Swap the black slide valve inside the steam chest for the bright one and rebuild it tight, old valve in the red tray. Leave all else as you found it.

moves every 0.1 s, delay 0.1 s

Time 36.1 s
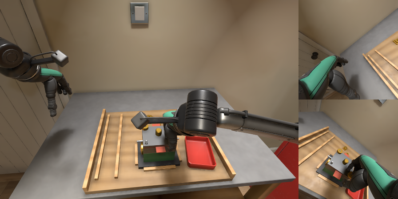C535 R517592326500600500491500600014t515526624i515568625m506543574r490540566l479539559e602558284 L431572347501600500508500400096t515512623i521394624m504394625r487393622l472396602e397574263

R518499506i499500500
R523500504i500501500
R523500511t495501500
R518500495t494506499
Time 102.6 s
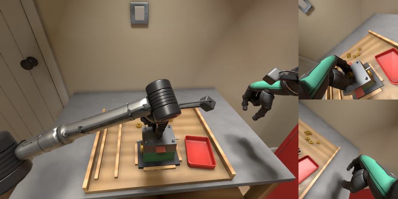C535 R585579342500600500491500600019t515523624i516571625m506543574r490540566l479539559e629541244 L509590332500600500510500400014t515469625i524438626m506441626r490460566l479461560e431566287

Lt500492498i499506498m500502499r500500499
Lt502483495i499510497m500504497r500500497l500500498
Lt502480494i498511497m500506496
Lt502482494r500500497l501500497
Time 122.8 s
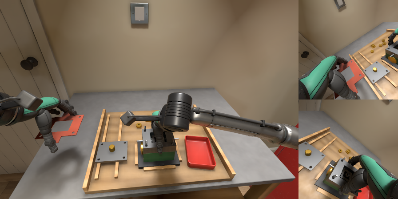C535 R510599332500600500490500600074t515502627i524592626m506592625r490540563l479539556e596561288 L443579324520597511497511401096t516516621i521400626m504385623r488387619l472400605e375550232

Rr500500497l500500498
Rl500500498
Rt501529499i499485500m500484498
R500499499t500510501i500495501m500494500r500500501l500500501
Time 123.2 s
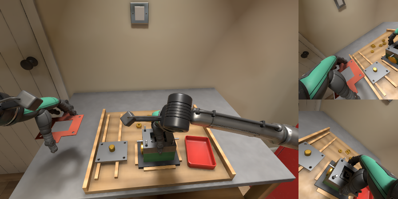C535 R510599332499600501490499600074t515502626i524591626m506591625r490540559l479540553e596561288 L443579324520597511497511401096t516516621i520400626m504385623r488387619l472400605e375550232

R500498500t500499500i500499500m500497500r500500507l500499506
Rt500517501i499490500m500488499r500501504l500500504
Rt501536498i499481500m500480497r500502500l500501500
Rt502544496i498479499m499477496r500500497l501501497
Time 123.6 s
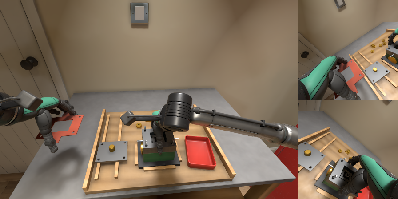C535 R510599332500600500490500600075t515501626i524591626m506591625r490541563l478540557e596561288 L443579324520597511497511401096t516516621i520400626m504385623r488387619l472400605e375550232

Rr500500497
Rt502541496r500500497l501501498
Ri499479499m500477496l500500498
Rr500501497l500500498
hold
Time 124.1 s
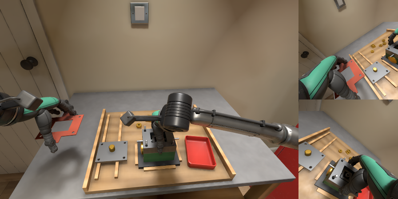C535 R510599332500600500490500600074t515502626i524591626m506591625r490541559l479540553e596561288 L443579324520597511497511401096t516516621i520400626m504385623r488387619l472400605e375550232

Rr499501498l500501498
hold
R500498499
R500497499r500501499l500501499
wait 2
Rt501531499i499484500m499483498
Rt500510501i500495501m500494500 Lt496490502i501504501r500509503
R500496499t500499500i500501500m500501500
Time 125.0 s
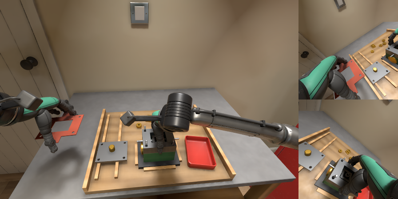C535 R510599332500600500490500600075t515502626i524592626m506591626r490543556l478542551e596561288 L443579324520597511497511401096t516516621i520400626m504385623r488387619l472400605e375550232

Rt500499500i500501500m500501500
Rt500499500i500501500m500501500
hold
hold
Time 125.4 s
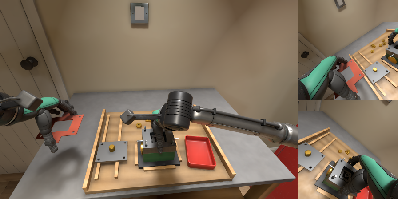C535 R510598332499600500490500600079t515499626i524594626m506594626r490543556l478542551e596560288 L443579324520597511497511401096t516515622i521399626m504385623r487386619l472400605e375550232

Rt500496499r500498510l501497509
Rt500502499i500493500
Rt500506499i500491500
Rt500508499i500503500m500500499
Rt500503500i499498500m500497499
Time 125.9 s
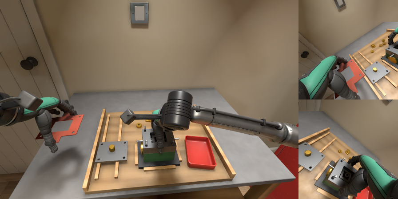C535 R510598332500600500491500600077t515500625i524592626m506594626r490540566l479539560e596560288 L443579324520597511497511401096t516515622i521399626m504385623r487386619l472400605e375550232

Rt501520501i499488500m500489499r500500498l500500498
Rt502536498i499478499m500480498r500500497
Rt502541495i499476499m500478497r500500497l501500497
Rt502543493i498475498m499477496r500500497l501501497
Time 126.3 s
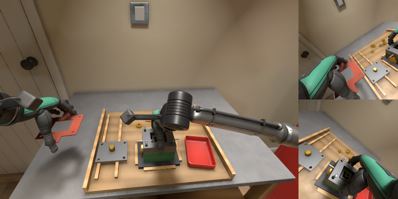C535 R510598332500600500491500600074t515502625i524591625m506592625r490541564l479539558e596560288 L443579324520597511497511401096t516515622i521399626m504385623r487386619l472400605e375550232

Rr500500497
Rr500500497l500500498
Rr500500497l500500498
hold
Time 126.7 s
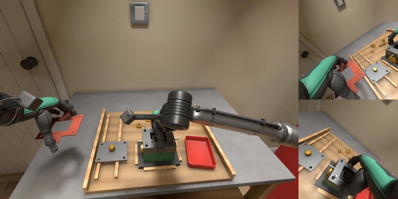C535 R510598332500600500490500600073t515503625i523591625m506591625r490540559l479540554e596560288 L443579324520597511497511401096t516515622i521399626m504385623r487386619l472400605e375550232

Rr500501497l500501498 Lr502510503
R500497500
R500494500
R500490500r500501499l500501499
R500486500
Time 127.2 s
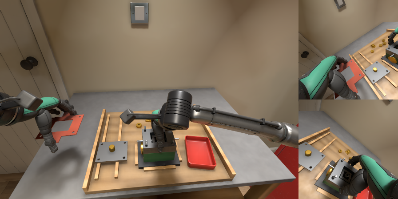C535 R510598332500600499490501600073t515503625i523591625m506591625r490541557l479541552e596560288 L443579324520597511497511401096t516515622i521399626m504385623r488386618l472400605e375550232

R500481500e499489504
R500479499m500478497r499501499l500501499
R500473499
R500472500
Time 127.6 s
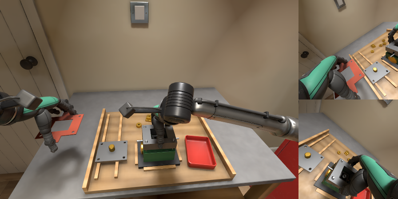C535 R510592332500600499490501600073t515503625i523591625m506591625r490542556l478542551e596557289 L443579324520597511497511401096t516515622i521399626m504385623r488386618l472400605e375550232

R500471500
R501474500i499477499
R505478507
R511484518
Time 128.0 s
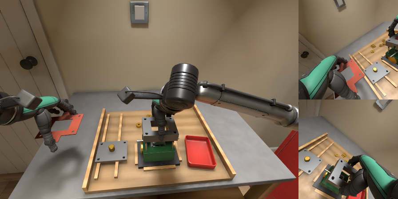C535 R511583332499600500490500600073t515502625i524591625m506591626r490543556l478542551e595553290 L443579324520597511497511401096t516515622i521399626m504385623r488386618l472400605e375550232

R520491531
R526496540
R529502543e509498494
R528507543e507499495
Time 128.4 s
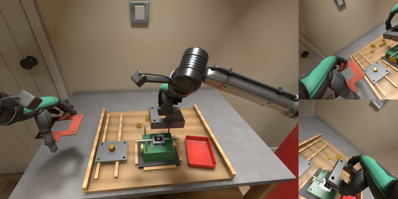C535 R519581346500600499490501600073t515502625i524591625m506591626r490543556l478542551e598553288 L443579324520597511497511401096t516515622i521399626m504385623r488386618l472400605e375550232

R527514541e504503496
R525520539e501506498
R525524538e499507499
R524525538e496507501
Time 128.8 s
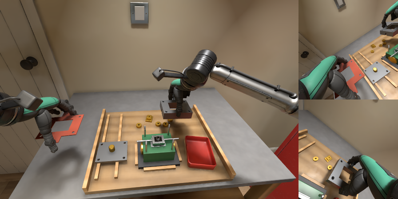C535 R530589363500600499490501600073t515502625i524591626m506591626r490543556l478542551e599555287 L443579324520598511497511401096t516515622i521399626m504385623r488386618l472400605e375550232

R524526537e493507503
R523526536e491507505
R521525533e489507506
R518525529e487508506
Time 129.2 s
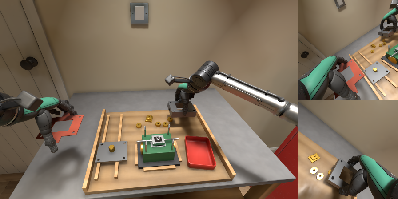C535 R540602379500600499491501600073t515502625i524591626m506591626r490543556l478542551e595558289 L443579324520598510497511401096t516515622i521399626m504385623r488386618l472400605e375550232

R511522518t503544494e490507504
R504517507501500500500e494506502
R499510499e499504500
R499504498e500502500
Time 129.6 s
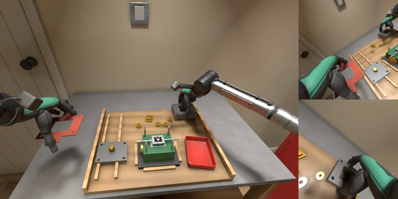C535 R544612386500600499490501600073t515502625i524591626m506591626r490543556l478542551e592561289 L443579324520598510497511401096t516515622i521399626m504385623r488386618l472400605e375550232

Re500501500 Lm502512502r500510503
R500501499t502534497i499483500m500483498
Rt501511500i499494500m500494499
R499500499t500499500i500501500m500501500
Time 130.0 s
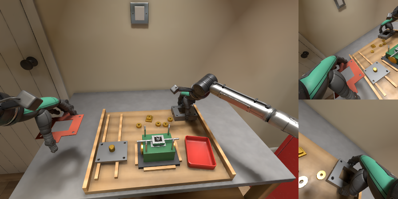C535 R544613386500600500490500600073t515502625i524591626m506591626r490543556l478542551e592562290 L443579324520597511497511401096t516515622i521399626m505385623r488386618l472400605e375550232

Rt500499500i500501500m500501500
Rt500499500i500502500m500502500
Rt500499500i500502500m500502500
Rt500495500i500507500m500507500r500499501l500499501
Rt500494500r501497503l501498504
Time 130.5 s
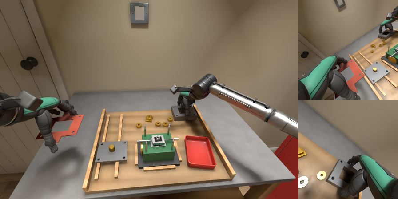C535 R544613386500600500490500600080t515498625i524594625m506594626r490543556l478542551e592562290 L443579324520597511497511401096t516515622i521399626m505385623r488386618l472400605e375550232

Rt500496500r500498506l500499503
Rr500499505l501498505 Lm501511502
Rl500500503
R501499499r500500502l500500503
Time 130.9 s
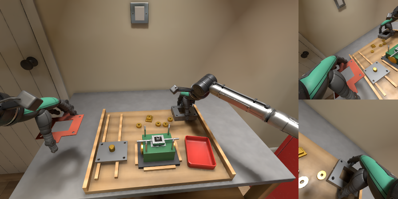C535 R544613386500600500490500600091t514493625i524600625m506600626r490540562l478540556e592562290 L443579324520597511497511401096t516515622i521399626m505385623r488386618l472400605e375550232

R501498500r500500502l500500502
R500498500r500500502
Rr500500502
Rr500500502l501500501
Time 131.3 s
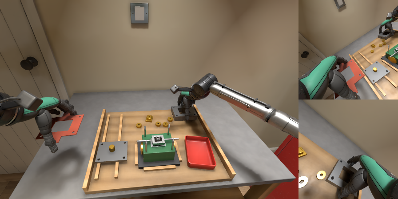C535 R544613386500600500491500600091t514493625i524600625m506600626r490540564l478540558e592562290 L443579324520597511497511401096t516515622i521399626m505385623r488386618l472400605e375550232

hold
hold
Rl500499501
R500500500
hold
hold
R500500499
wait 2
R500489500
R499478498t500501500i500497500m500498500
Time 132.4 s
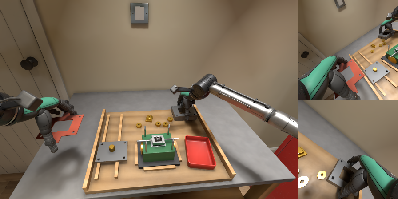C535 R544613386500600500490500600091t514493625i524600625m506600626r490540566l478539560e592562290 L443579324520597511497511401096t516515622i521399626m505385623r488386618l472400605e375550232

R495472491t500507500i500492500m500492500 Lt497491501m500512502r501510503
R489473481t500510500i500488500m500489500
R482473471t500510500i500489500m500489500e512490495
R477473464t500509500i500489500m500488500e512489495
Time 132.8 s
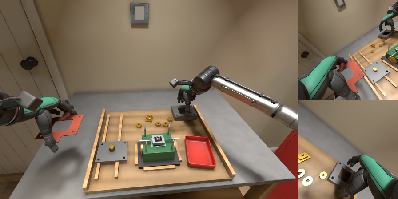C535 R541602381500600500491500600073t515502625i524589626m506591626r490540566l478539560e596558288 L443579324520597511497511401096t517514621i521400626m504386623r488387619l472400605e375550232

R475472460t500509500i500491500m500489500
R475473459t500509500i500495500m500495500
R474473459t501500500m500498500
R473477458t501514498i499491499m500491498r500500498l501501498
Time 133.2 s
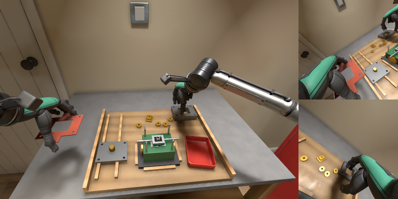C535 R531591364500600500491500600052t515512625i524580626m506580626r490540566l478539560e600555287 L443579324520597511497511401096t517514621i521400626m504386623r488387619l472400605e375550232

R472483456t500501500i500499500m500498500r500501500l501500500 Lt495492502r501509503
R472490455t500502500i500499500m500499500r500500501
R471498454i500503500m500504500r500500501l500500501e493499505
R472504456m500502500
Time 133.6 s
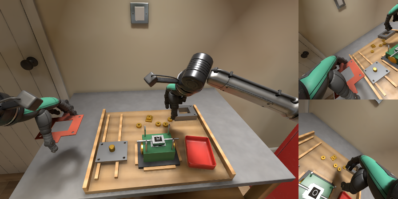C535 R520585346500600500491500600046t515516625i523577625m506577625r490540566l479539560e599554288 L443579324520597511497511401096t516516621i521400626m504386623r488387619l472400605e375550232

R477508463i500501500
R483511473
R491508485
R497503495
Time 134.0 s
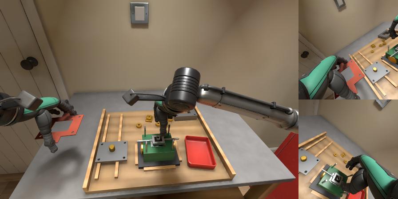C535 R511589333500600500491500600047t515516625i523578625m506578625r490540566l479539560e596557289 L443579324520597511497511401096t515516621i521400626m504386623r488387619l472400605e375550232

hold
hold
R500508500
R500516500
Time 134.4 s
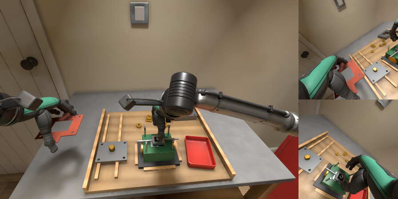C535 R511590332500600500490500600047t515516625i523578625m506578625r490540566l479539560e596557289 L443579324520597511497511401096t515516621i521400626m504386623r488387619l472400605e375550232

R500521500
R500521501
R500517500
R500512500
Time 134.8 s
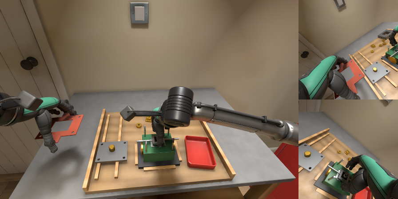C535 R510598332500600499490501600047t515516625i523578625m506578625r490540566l479539560e596561288 L443579324520597511497511401096t515516621i521400626m504386623r488387619l472400605e375550232

R500506500
R500502500
hold
Rt500504500i500497500m500497500
Rt500509500i500492500m500492500
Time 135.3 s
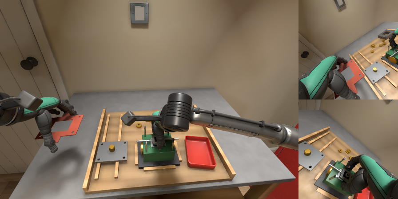C535 R510600332500600500490500600047t515516625i523578625m506578625r490540566l479539560e596561288 L443579324520597511497511401096t515516621i521400626m504386623r488387619l472400605e375550232

Rt500513500i500488500m500488500
Rt500512500i500488500m500488500
Rt500502499i500500499m500500499
Rt501508497i500499499m500500498r500500498l500500498
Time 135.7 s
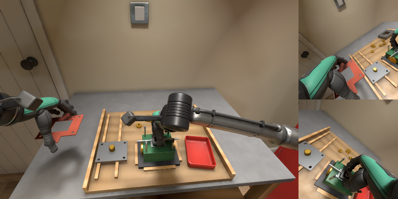C535 R510600332500600500490500600030t515523626i524568626m507569626r490540566l479539560e596561288 L443579324520597511497511401096t515516621i521400626m504386623r488387619l472400605e375550232

Rt501514495i499497498m499497497r500500497
Ri499494498m499495498r500500497l501500497
Rt501513497i499492498m500493498r500500497
Rr500500497l501501497
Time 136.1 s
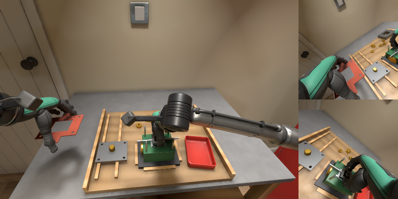C535 R510600332500600499490501600029t515525624i523570625m506570624r490540563l479539557e596561288 L443579324520597511497511401096t515516621i521400626m504386623r488387619l472400605e375550232

Ri499493499r500500497
Rr500500497l500500498
Rr500501497l500500498
hold
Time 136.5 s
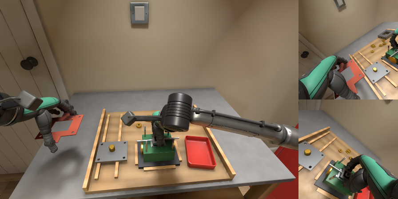C535 R510600332500600499490500600029t515525624i523569625m507570624r490540560l479540554e596561288 L443579324520597511497511401096t515516621i521400626m504386623r488387619l472400605e375550232

R500498500m499494499r500501498l500501498
R500496500
R500494500
R500492500r499501499l500501499e501493502
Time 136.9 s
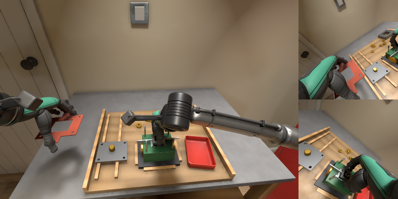C535 R510599332500600499490501600029t515525624i523569625m506569625r490541557l479541552e596561288 L443579324520597511497511401096t515516621i521400626m504386623r488387619l472400605e375550232

R500488500
R501485500
R502481502r500502499
R505477506
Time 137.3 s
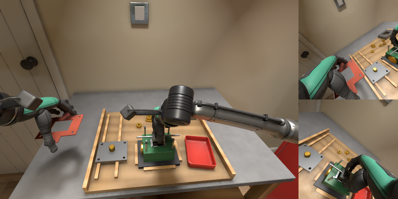C535 R511594332500600500490500600029t515525624i523570625m506569625r490542556l478542551e596558289 L443579324520597511497511401096t515516621i521400626m504386623r488387619l472400605e375550232

R514476516
R523478526
R530487534
R532498537
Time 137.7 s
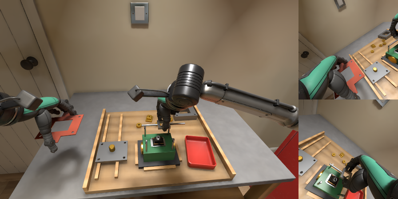C535 R517585340500600499490501600029t515525624i523570625m506569625r490543556l478542551e600554287 L443579324520597511497511401096t515516621i521400626m504386623r488387619l472400605e375550232

R528517533
R521533526
R518544521e506511492
R517545519e505510493
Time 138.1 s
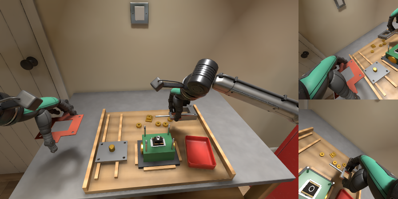C535 R528594353500600499490501600029t515525624i523570625m506569625r490543556l478542551e603557284 L443579324520597511497511401096t515516621i521400626m504386623r488387619l472400605e375550232

R516543518 Lt498491502i499503501m502511502r500509503
R514540516
R509532511
R505522505 Lt496491502i500505501m501510502
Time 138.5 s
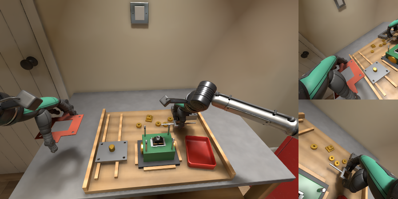C535 R534611360500600499490501600029t515525624i523570625m506569625r490543556l478542551e603562282 L443579324520597511497511401096t516516621i520399626m505386623r488387619l472400605e375550232

R501514500
R500508499
hold
R500501500t500510498i500495499m500495498
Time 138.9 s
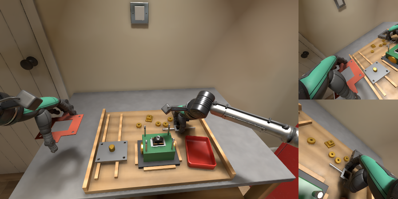C535 R535617361500600499490501600029t515525624i523570625m506569625r490543556l478542551e603563282 L443579324520597511497511401096t516516621i520400626m505386623r488387619l472400605e375550232

Rt500503500i500498500m500498500
Rt500499500i500501500m500501500
Rt500499500i500502500m500502500
Rt500499500i500502500m500502500
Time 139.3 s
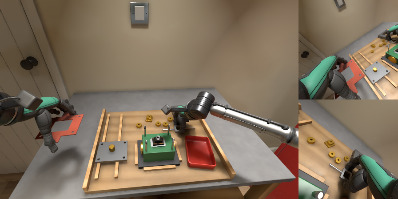C535 R535617361500600500490500600032t515523624i523570625m506570625r490543556l478542551e603563282 L443579324520597511497511401096t516516621i520400626m505386623r488387619l472400605e375550232

Rt500498500i500503500m500503500
Rt500494500i500506500m500506500r500499501l500499501
Rt500491500i500509500m500508500r500500503l500500503
Rt500494500i500508500m500508500r500499504l501498505
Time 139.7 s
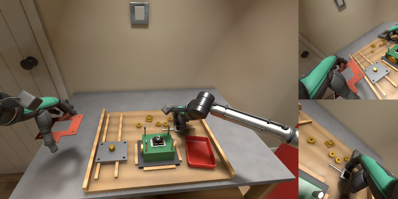C535 R535617361500600500490500600040t515520624i523575625m506575625r490543556l478541552e603563282 L443579324520597511497511401096t516516621i520400626m505386623r488387619l472400605e375550232

Ri500506500m500506500r500497505l500499503
Ri500502500r500498506l501498504
R500499501m501504500r500500503l501499504
R500498501i501499500r500500503l501499503 Lt495490502i501503501m501511502r501509503
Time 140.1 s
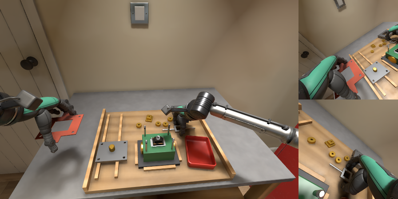C535 R535617361500600500490500600050t515515624i523582625m506579625r490540563l478539557e603563282 L443579324520597511497511401096t516516621i520400626m505386623r488387619l472400605e375550232

Ri501498500m501503501r500500502
Ri500497500l500500501
Rm500501501
hold
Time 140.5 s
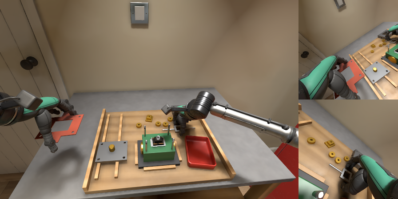C535 R535616361500600500490500600050t515515624i524579625m507581626r490541565l479539560e603563282 L443579324520597511497511401096t516516621i521399626m505386623r488387619l472400605e375550232

R500498500m499499500
R500488499m499498499
R498477498t500503500i500497500m500496499
R494467492t500505500i500495500m500495500
R488462486m500495500e501486504
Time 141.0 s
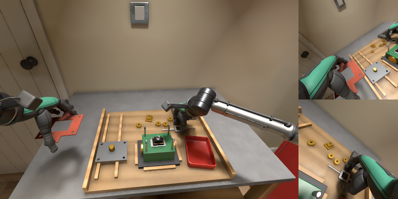C535 R534610360500600500491500600046t515516624i524577625m506578625r490541566l479539560e603561282 L443579324520597511497511401096t516516621i521399626m505386623r488387619l472400605e375550232

R484457481t500499500i500500501m500499500e499484506
R481454477t500504500i500498500m500498500l500500499e496485507
R476457472t500501500m500498500l501500500e493488509
R473465468t500504499i500497499e489489511
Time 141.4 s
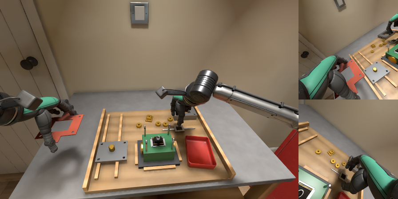C535 R529595354500600500491500600041t515519624i524575626m506575625r490541566l478539560e603556284 L443579324520597511497511401096t516516621i521399626m505386623r488387619l472400605e375550232

R469481463t500501500i500499500
R466494461500500499500t500499500i500501500
R471506466t500499500i500501500
R479512475t500499500
